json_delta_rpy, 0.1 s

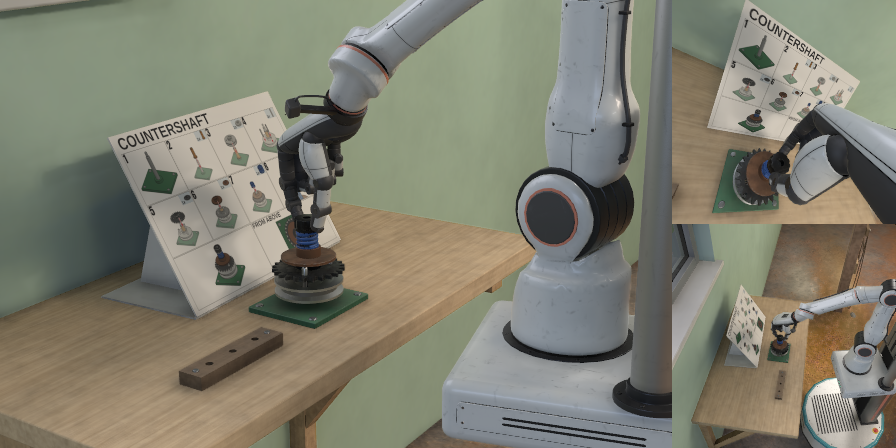R 500 -182 152, 0 0 -100, 80 -60 0, 18, tips 21 39 176, 23 93 178, 9 62 101, -14 57 90, -30 56 81. Base. Camera -124 1343 652, 34 -89 -30, -94 -35 -2

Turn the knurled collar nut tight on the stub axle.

{"arm": {"grip": 0.02, "index": {"index_x": 0.6, "index_y": -1.4, "index_z": -0.1}, "middle": {"middle_x": 0.0, "middle_y": 0.0, "middle_z": -0.9}, "ring": {"ring_x": 0.0, "ring_y": 0.0, "ring_z": -1.5}, "little": {"little_x": 0.1, "little_y": 0.5, "little_z": -1.6}}}
